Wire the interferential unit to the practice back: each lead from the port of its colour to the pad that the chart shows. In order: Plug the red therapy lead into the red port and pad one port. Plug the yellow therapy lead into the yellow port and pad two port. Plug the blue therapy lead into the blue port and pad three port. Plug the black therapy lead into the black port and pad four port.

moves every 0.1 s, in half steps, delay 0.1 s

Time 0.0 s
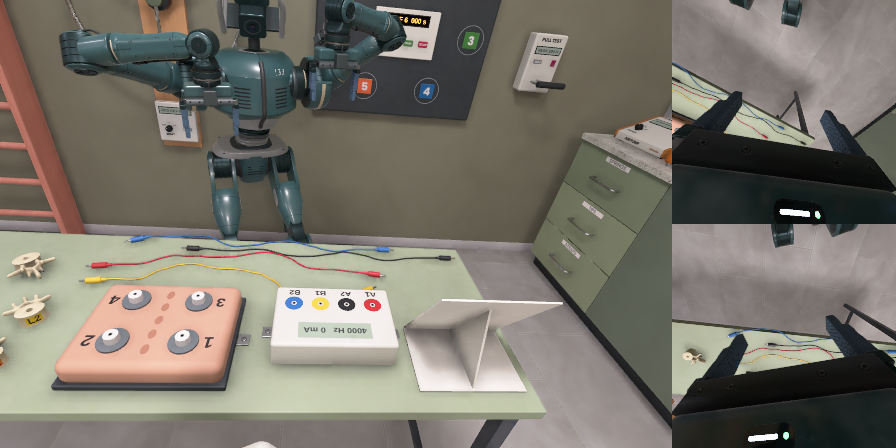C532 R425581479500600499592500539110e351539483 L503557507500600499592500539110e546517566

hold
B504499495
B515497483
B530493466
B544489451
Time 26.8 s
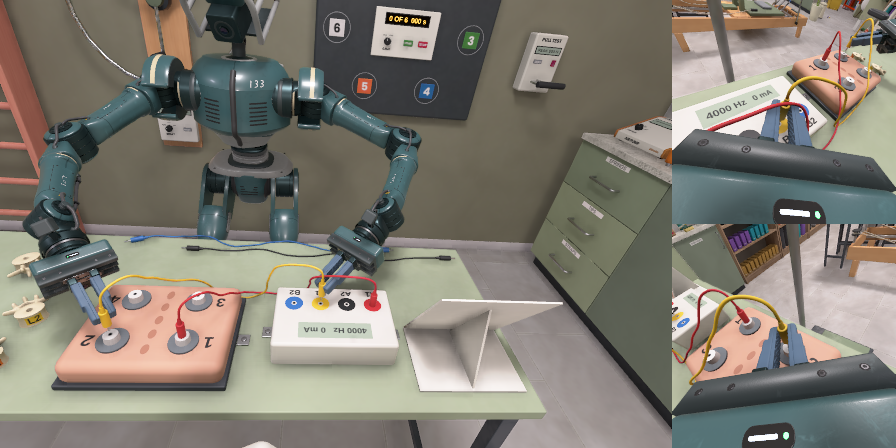C532 R418612348568538437432500427012e350584451 L503614375439538430425500566012e554580485

R503512497 L497514497
R503514500 L499512499
R499518501503500500500 L499520501
R500528503504500501500 L499530501504500499500
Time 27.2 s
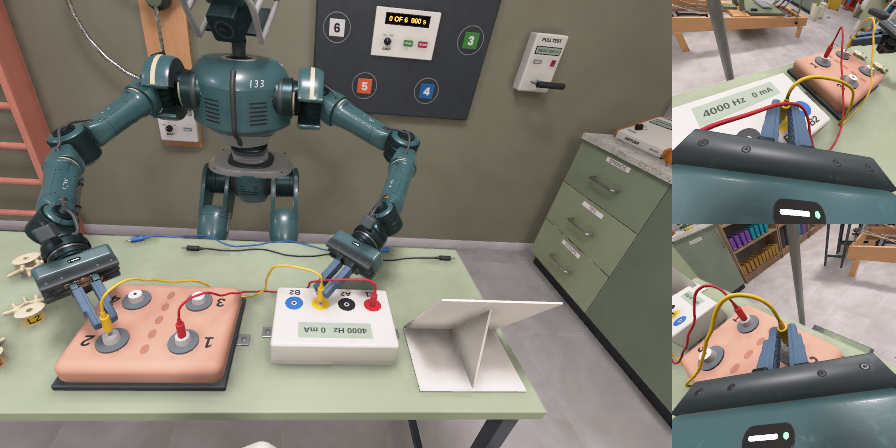C532 R418614348568537436432500427012e352585451 L503616375439537430425500566012e553581485

R500536503509500503500 L500542503508500497500
R500540503510500504500 L499542501508500500500
R499544504510498504500 L497542503508500500500
R500552506511498506500 L497548503511502497500
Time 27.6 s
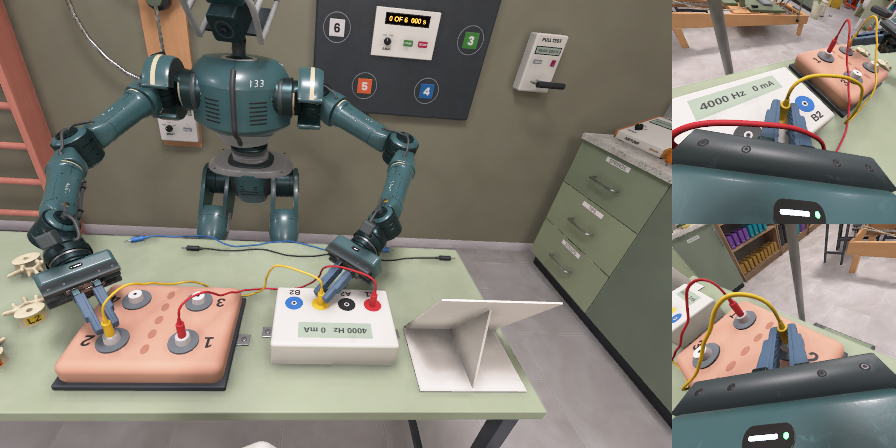C532 R418617348567538437431501428012e353587451 L503620375439538430424499566012e553583484

R500560506513498507500 L496554504
R500562506 L497558506513502496500
hold
R500546506510498507500 L497544503510502496500
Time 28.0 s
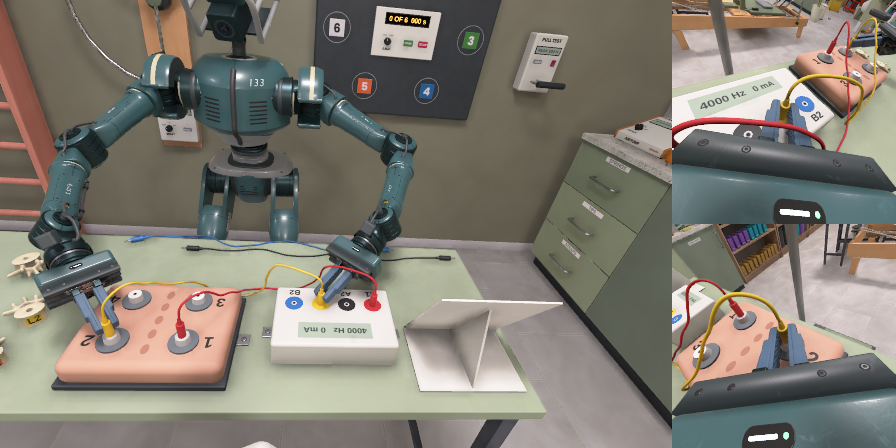C532 R418617348567537436431501428012e354588451 L503620375439537430424499565012e552584484

R500530503506498506500 L496528501507502496500
R501516501504498504500 L497516500504502496500
R501508501503498503500 L497508500503502497500
R501504501501498501500 L497506500501502499500
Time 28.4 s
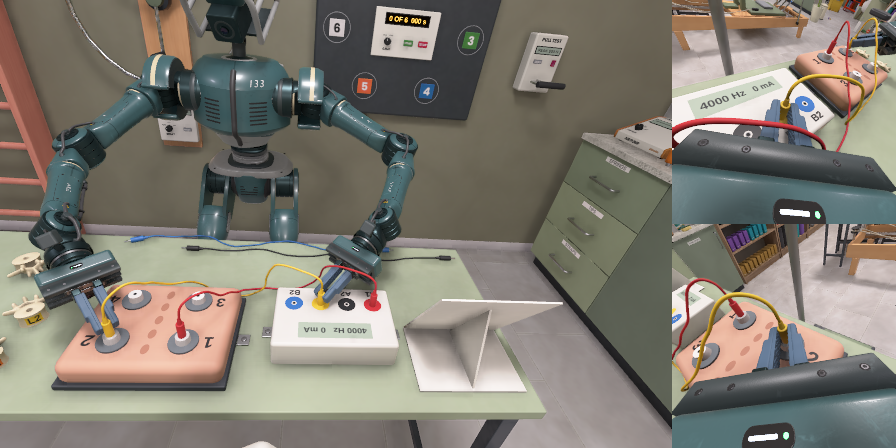C532 R418617348567537436431501428012e353588452 L503620375439537430424499565012e553584485

hold
hold
R501504501501500501511 L497506500501500499511
hold
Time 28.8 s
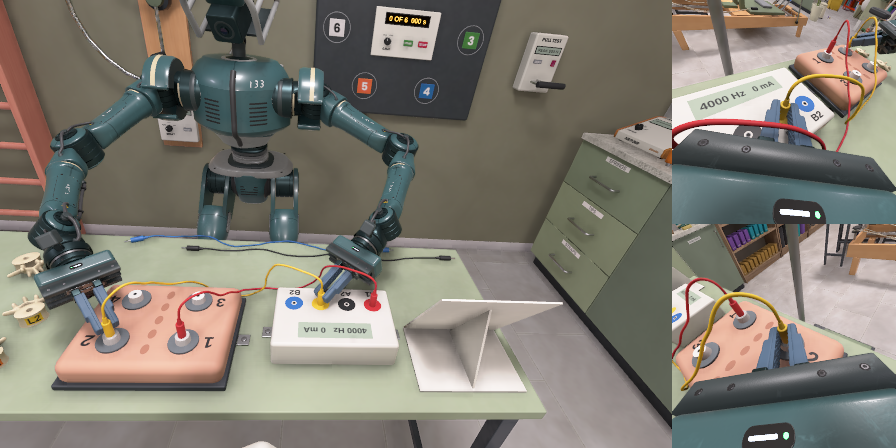C532 R418617348568538436431500427012e352587452 L503620375439537430425500566012e553584485

hold
hold
hold
hold
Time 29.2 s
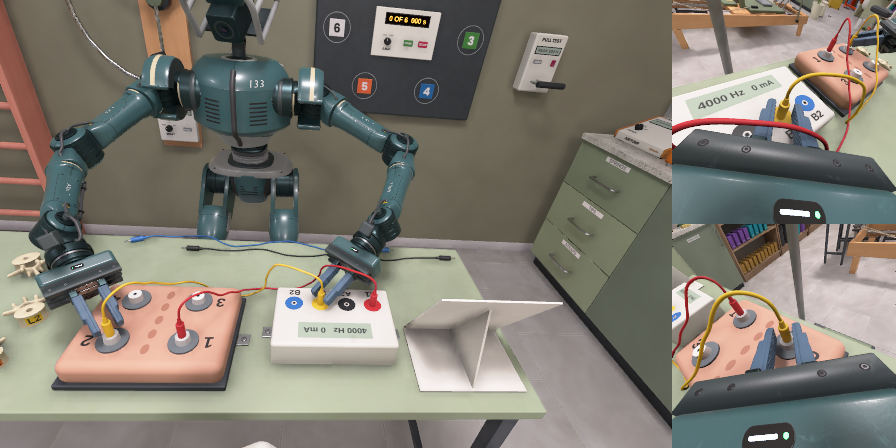C532 R418617348567538437431500427023e352587452 L503620375439538430425500566023e553584485

R494498506501496504500 L504498504501502496500
R489496511502492510500 L509496511504506490500e507474498
R479490524502488518500 L517492522508508483500
R471490539503484525500 L527490532511510477500
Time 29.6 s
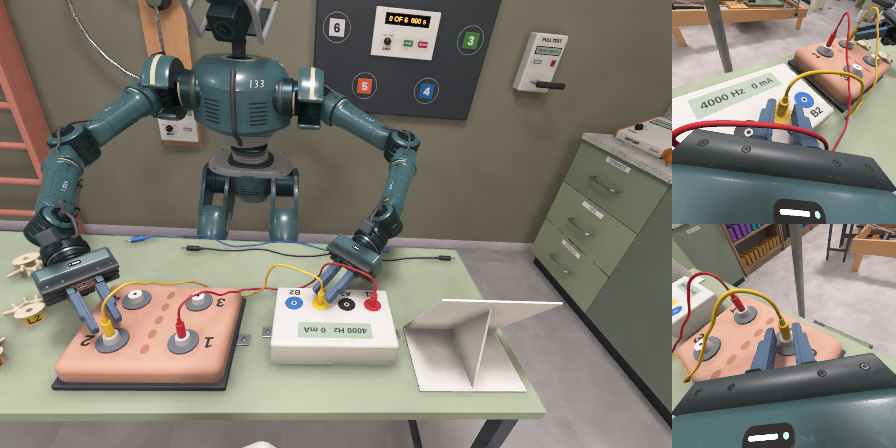C532 R417617350568542440434498425023e351586452 L504620377439542433427502568023e553581485

R465488553503482531500 L534488542512512473500
R465492561505480532500e444444518 L537490548514512472500
R465494567505480532500 L536492552514512472500
R467496568506480534500 L537494553514514472500
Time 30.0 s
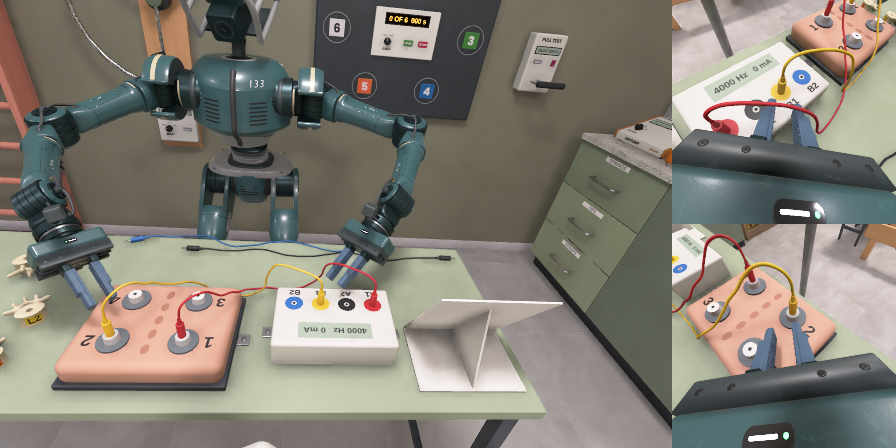C532 R409615361564558449446486417023e340576454 L511617386444559442433509574023e558571488

R471498570506480534500 L535494553515514470500
R474498570505478532500 L535496553515514470500
R473500571505478532500 L535498553514514472500
R474502570505480532500 L533500555514512472500
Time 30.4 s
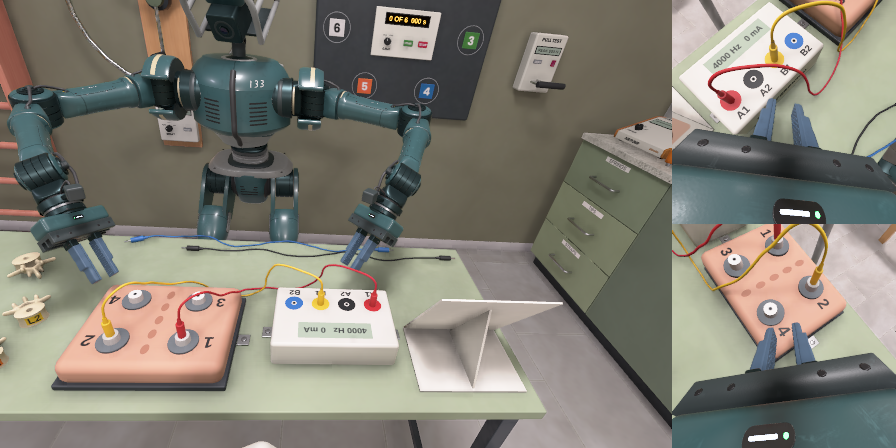C532 R403614376554574460464477410023e331567459 L518616397454576454443514581023e561565494

R477502570506480534500 L533500555515512470500
R477504572506480534500 L533500555515514470500
R478506571505480532500 L533504555514514472500
R478508571505480532500 L533504555514514472500
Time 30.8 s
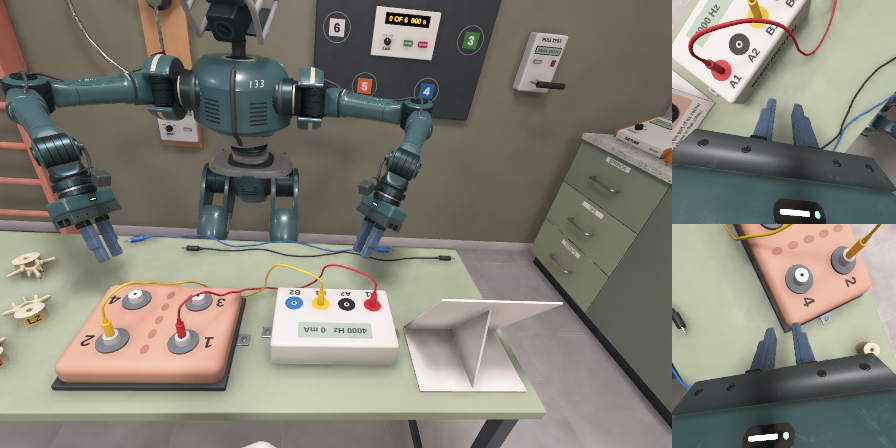C532 R398615391539586469483473405023e326560463 L525617409468589466455517588023e563562498

R478508571507480532500e493470510 L532506553514512472500
R478508571507480532500e493474510 L530508555515512470500e506488517
R480512572506478534500e496478507 L532510556517514472500
R481514571505478532500 L530510555515514473500
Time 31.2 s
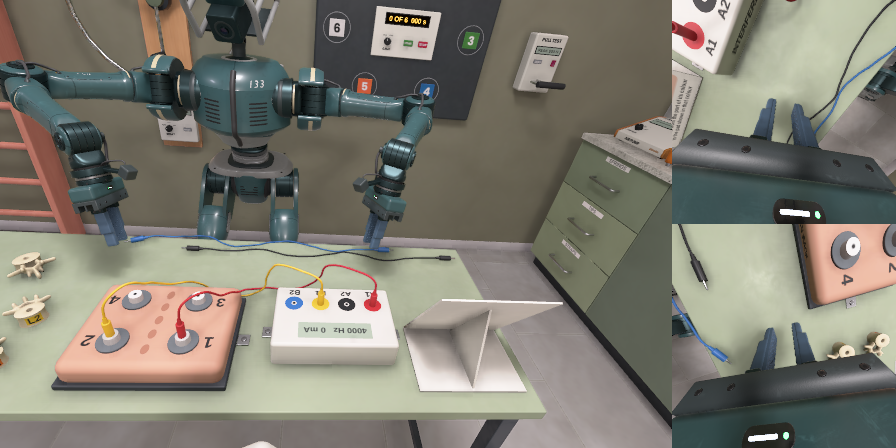C532 R393617406521595476504475403023e323555465 L532618421485596478466516593023e564560503

R481516571505480532500 L530516555514512472500
R482518570505480532500 L530516555514512472500
R481522568506480534500 L529520553515514470500
R482524567506480534500 L529524551515514470500
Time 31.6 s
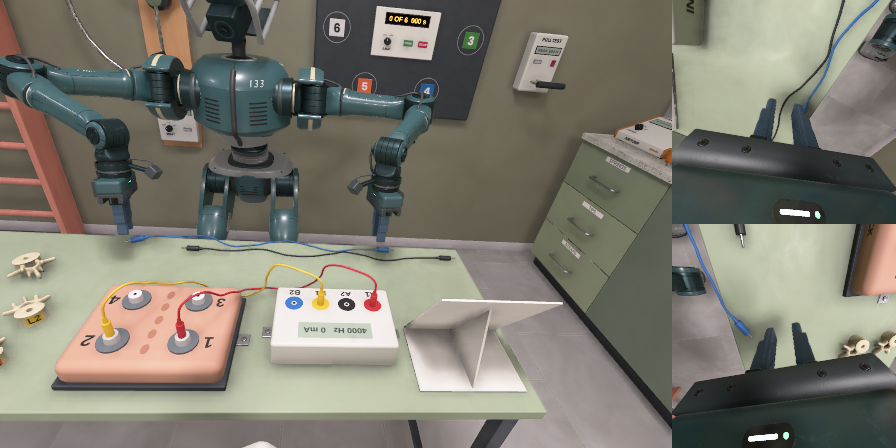C532 R389621421501598480524481405023e323552466 L539621432504599489478512597023e565560506

R485528561505480532500 L525530544515514470500
R488532552505480532500 L520532537514512472500
R491534538505480532500 L513532527514512472500
R495532526505482530500 L509530517512512473500
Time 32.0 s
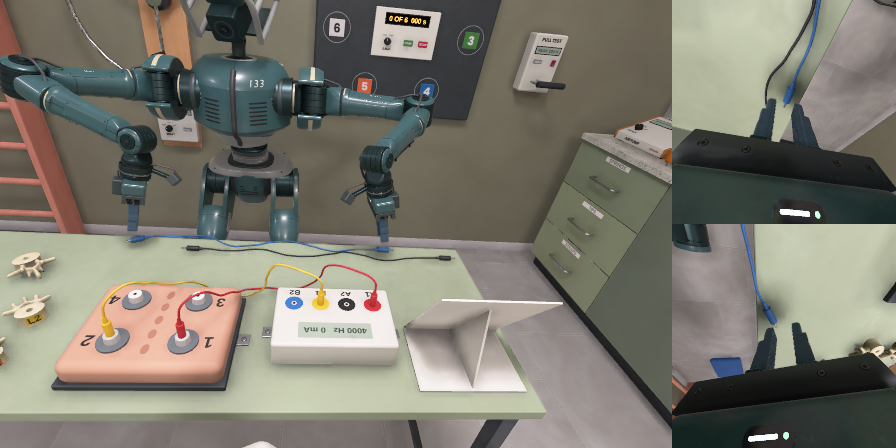C532 R385627433480596482541491409023e327551463 L543627441525597498489505599023e566561507

R499524513503486523500e539498471 L504522507510510481500
R499516504503492514500 L500514503506506489500
R500506500502496507500 L501506501503502494500
L500502500
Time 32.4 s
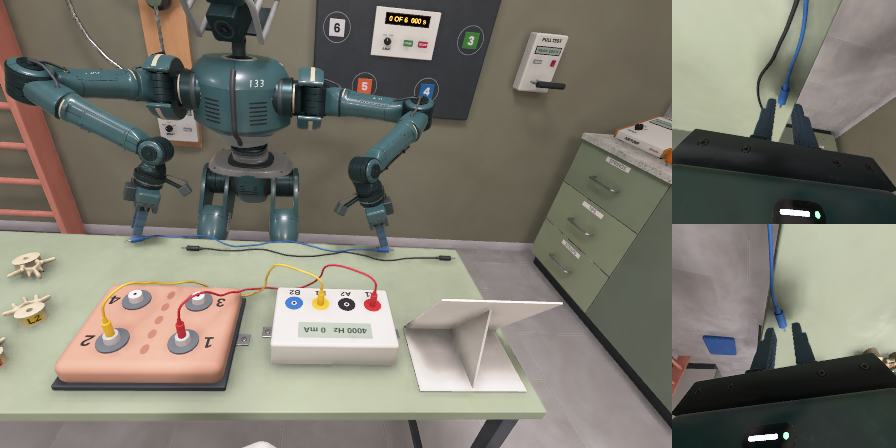C532 R385632435468593481549500413023e334551458 L544632442537593502495500600023e564561502

R500500500
L500500500500500500500
R500502500 L500502500
R500512503 L501510499
R501522504 L503520497500498500500
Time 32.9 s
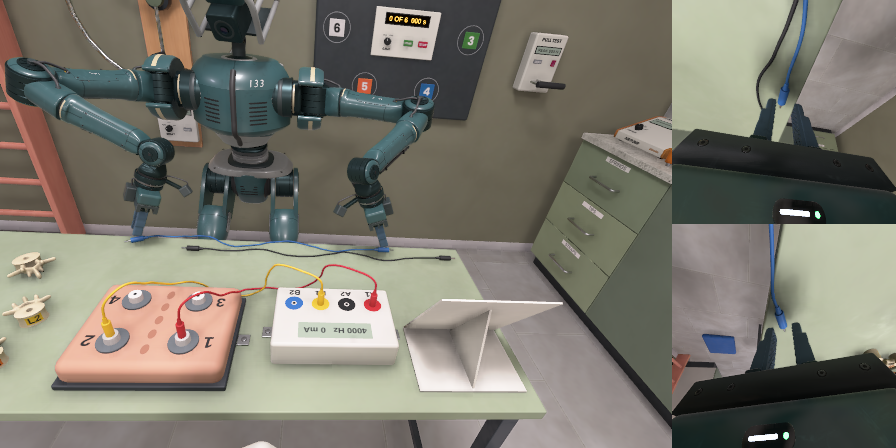C532 R385632435467593481550500413023e335552457 L544632442537593502495500600023e564561501

R501530504 L503530497
R499530501500502500500 L501534499500498500500
R499526501 L500526500
R500516500 L499516501
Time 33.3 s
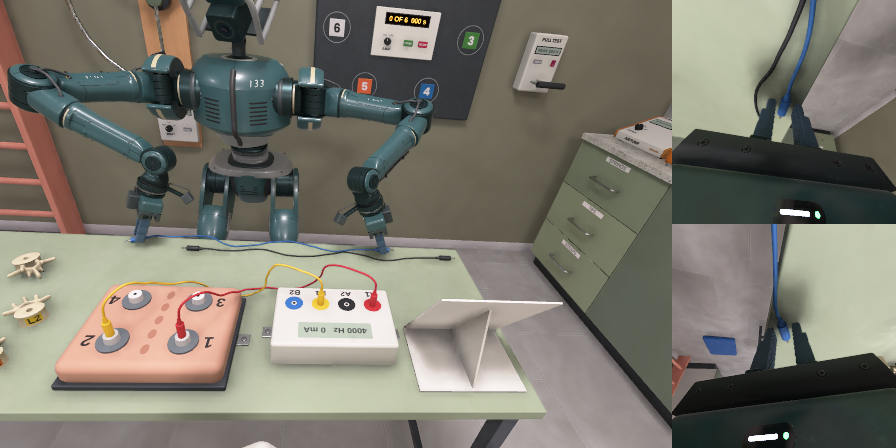C532 R385638436467593482549500413023e336555456 L545638442537593503494500600023e563563500

R500508500 L500508500
R500506500
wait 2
R500506500500500500477 L500506500501500501477
hold
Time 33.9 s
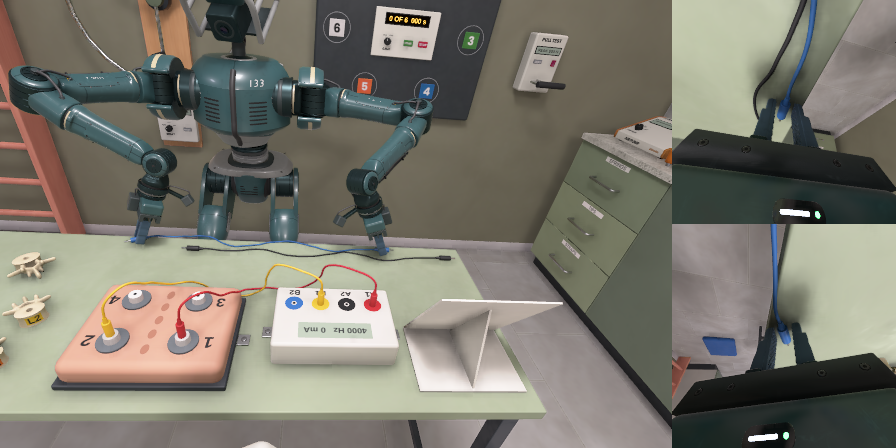C532 R385639436467593481549499413023e336556456 L545639442538593502494500600023e563563499

hold
R499506501503500500500
hold
hold
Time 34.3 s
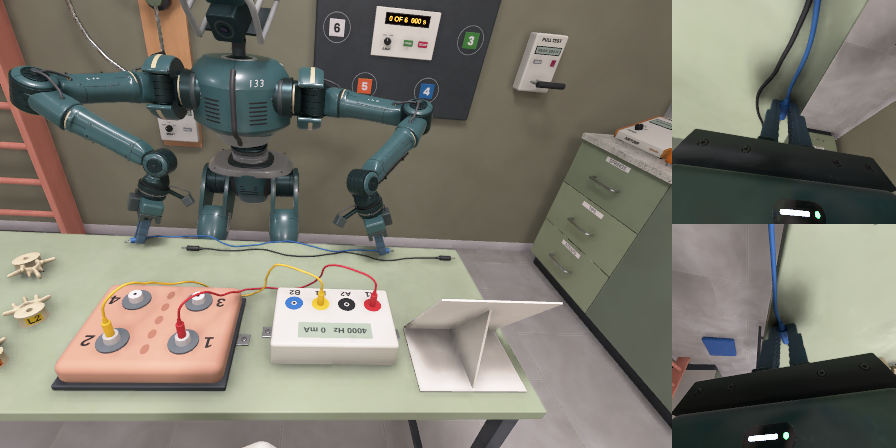C532 R385639435467593481549499413013e336556456 L545639441537593501494501600013e563563499

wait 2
R500498503501502496500 L497498506501498504500
R503488503500506489500 L496488504499496510500
R508468497497512480500 L491470497493492518500
R515450493495518473500 L484452490488490524500
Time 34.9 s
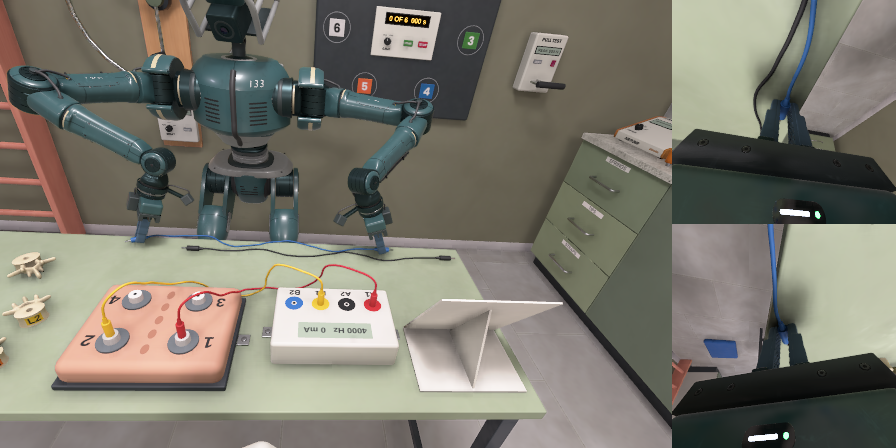C532 R385638436470594482547498412013e334555457 L544638442534594502493501600012e564563501

R525440483495520468500 L474444481486488528500
R532438476494520466500 L467442471486486528500
R539440468494522466500e480480520 L463446464486486528500
R543446464494522466500 L458450460485486530500e497484497
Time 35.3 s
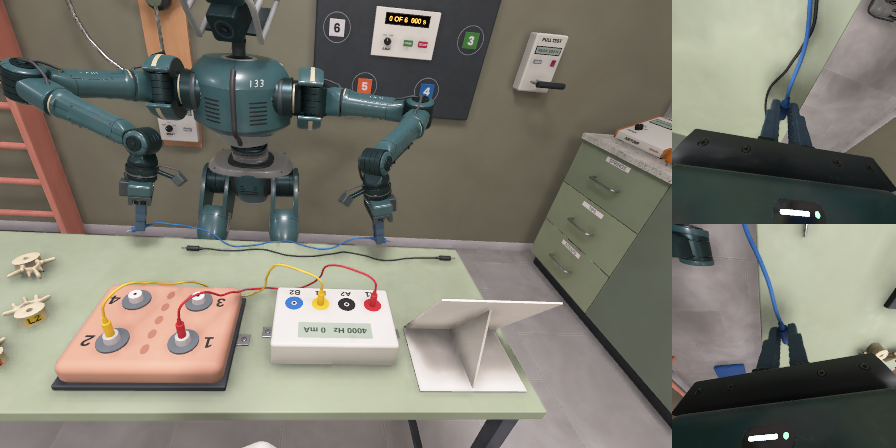C532 R390626433489598481533486407013e327552463 L539627438516599495484508598012e565561506

R546452458494522466500 L456456457485488530500
R548458457494522466500 L454462452485488530500
R550462454494522466500 L454468450486486528500
R553466451494520466500 L453470448486486528500
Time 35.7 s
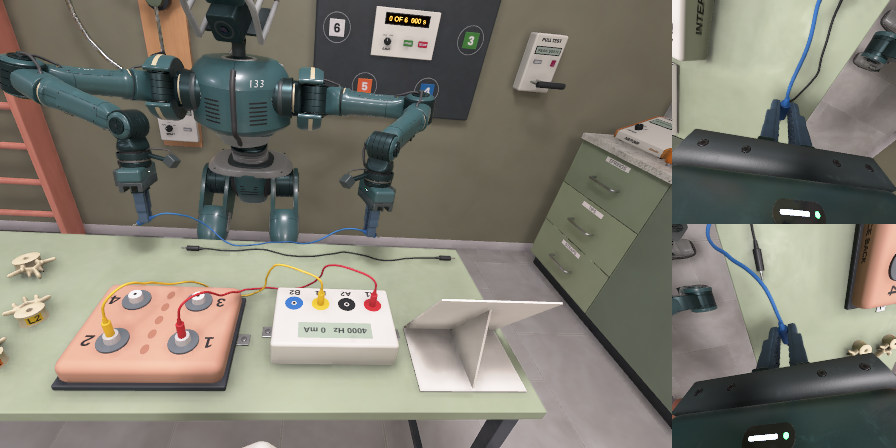C532 R400616425510597478513476404013e326550464 L530617429496599484472514595012e565559505

R553472448494520466500 L451474447485488530500
R552476447494522466500 L453480445485488530500
R553480446494522466500 L453482443485486530500
R553482446494520466500 L453484443485486530500
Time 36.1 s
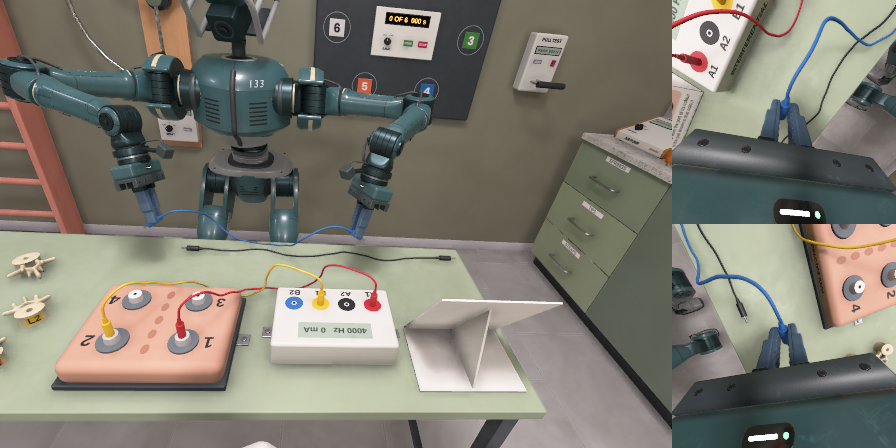C532 R411609414529591471491472404013e327552462 L520611418477593473460516590012e564559501

R553486446494520466500 L451488441485488530500
R553488443492522465500 L453490443485488530500
R553492443494522466500e525520480 L451494441485488530500
R552494441493522468500e524520481 L454496441485486530500
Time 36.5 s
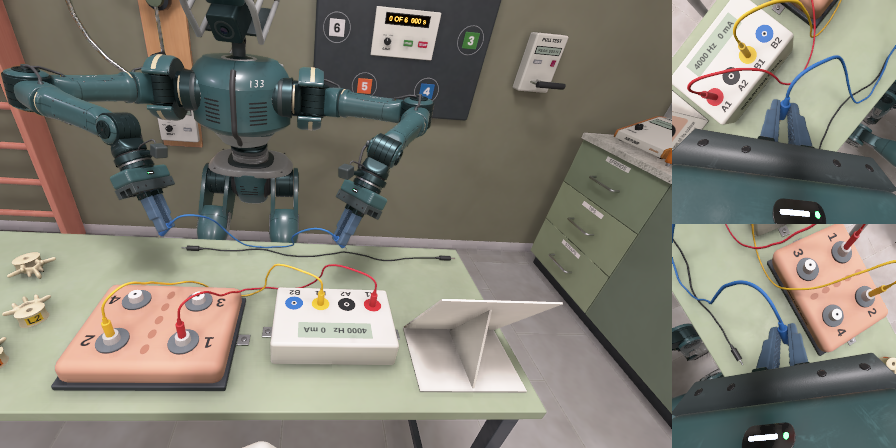C532 R422606403546581462470474408013e331557459 L510609405461583461449516584012e562560496

R552498441493522468500e528526480 L455500440485486530500
R550504440492522465500e528534480 L457504438485488530500
R547508440494522466500 L457508438485488530500
R547510440494522466500 L458510440485486530500
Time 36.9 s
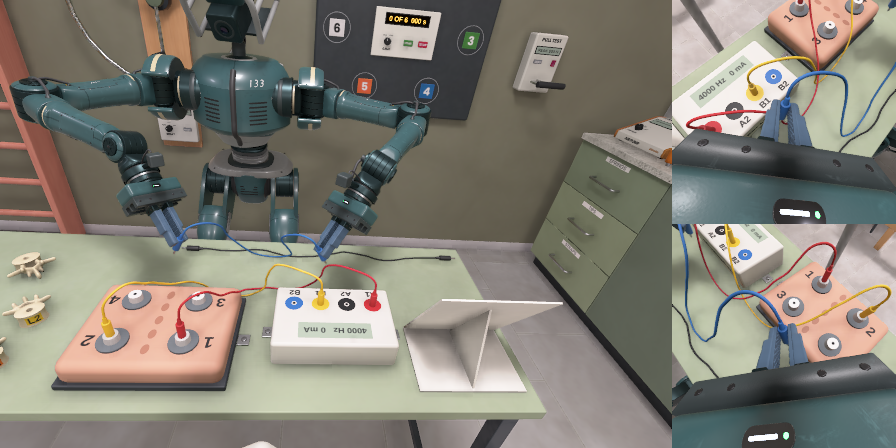C532 R433605390557566451450480416013e337562455 L501608393448568448438512578012e559564489

R543516444493522468500 L461514443485486530500
R536518449493520468500 L468518447485488527500
R526520456494518469500 L475518456486488526500
R519518466495518473500 L483518466489490523500
